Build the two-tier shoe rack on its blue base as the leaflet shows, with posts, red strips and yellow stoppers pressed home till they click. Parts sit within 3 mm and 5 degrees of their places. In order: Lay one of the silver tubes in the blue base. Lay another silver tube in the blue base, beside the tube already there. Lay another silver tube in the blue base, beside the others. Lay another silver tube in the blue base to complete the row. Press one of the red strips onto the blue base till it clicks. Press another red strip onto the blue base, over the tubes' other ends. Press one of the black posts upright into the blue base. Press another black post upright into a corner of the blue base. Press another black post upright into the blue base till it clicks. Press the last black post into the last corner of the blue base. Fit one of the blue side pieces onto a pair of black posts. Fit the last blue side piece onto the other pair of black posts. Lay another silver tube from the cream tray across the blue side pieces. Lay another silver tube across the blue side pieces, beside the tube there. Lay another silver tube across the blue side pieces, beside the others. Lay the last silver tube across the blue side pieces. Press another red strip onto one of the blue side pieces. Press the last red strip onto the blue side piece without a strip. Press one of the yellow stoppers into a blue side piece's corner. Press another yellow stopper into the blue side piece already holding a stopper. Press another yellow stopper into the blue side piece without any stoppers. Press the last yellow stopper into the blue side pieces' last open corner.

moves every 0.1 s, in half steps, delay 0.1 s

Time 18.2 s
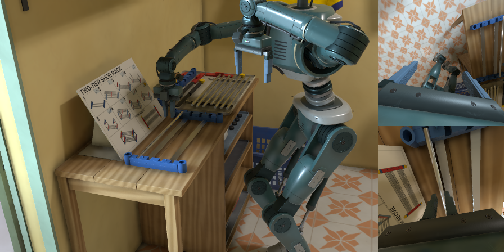C524 R471677669498600500593502463019e510608736 L542610572500600500438500579110e595574522

R538502598
R538502598
R537502597
R537502595
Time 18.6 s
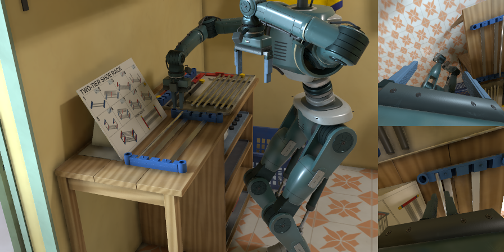C524 R479677691498600500593502464019e521607755 L542610572500600500438500579110e595574522

R539502596
R539502596e569482568
R537502595
R537502595
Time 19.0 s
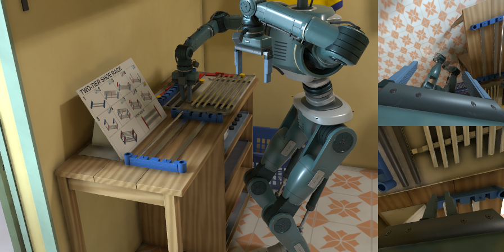C524 R488678712498600500593502464019e536604771 L542610572500600500438500579110e595574522

R538504598501498498500
R537502597
R537502595
R537502595
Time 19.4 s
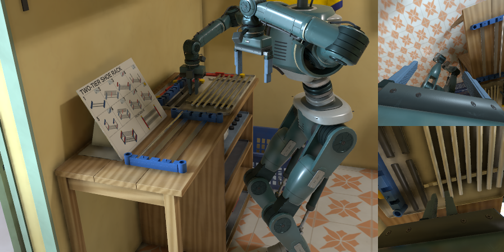C524 R496678734498600500593502464019e555601781 L542610572500600500438500579110e595574522

R537502595
R537504595
R539506596
R536506593
